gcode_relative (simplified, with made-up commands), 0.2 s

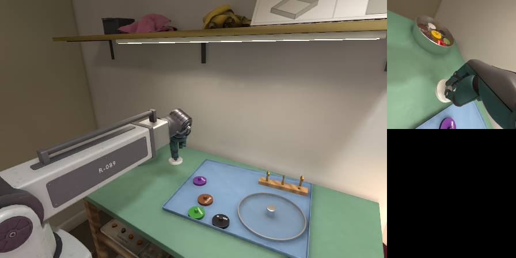R 650 -91 113, 0 -1 -100, 87 50 -1, 5, tips 15 38 122, 24 58 122, 6 58 123, -8 29 64, -17 31 57. Base. Camera -137 -440 586, 88 29 -38, 31 -95 -3

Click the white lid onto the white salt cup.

G91 G1 X23.7 Y54.2 Z1.6 A0.0 B0.0 C0.0 S0.0
M100 (thumb) 0.0 -1.1 0.0
